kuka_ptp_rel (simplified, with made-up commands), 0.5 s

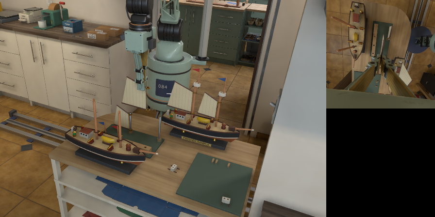R joints 3 25 112 2 43 100, 695 -31 1107, 1 3 -100, -97 25 0, 2. Torso joints 157. Base. Camera 1814 217 1635, -87 -12 -49, -16 99 4

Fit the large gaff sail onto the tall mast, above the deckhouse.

PTP_REL {A1 6.52, A2 1.82, A3 -12.24, A4 -0.84, A5 10.69, A6 -5.19}
GRIP(0.0)
